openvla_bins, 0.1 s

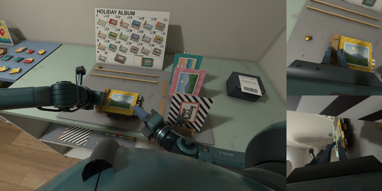R -22 56 472, -63 -47 61, 21 65 73, 21. L -181 7 536, 12 4 99, 98 14 -12, 20. Base. Head -14 49. Camera 469, 0 -66 -75

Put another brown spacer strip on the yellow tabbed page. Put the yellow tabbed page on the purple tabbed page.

119 118 122 132 128 117 47 128 129 129 128 128 128 0 128 128 128 128 128
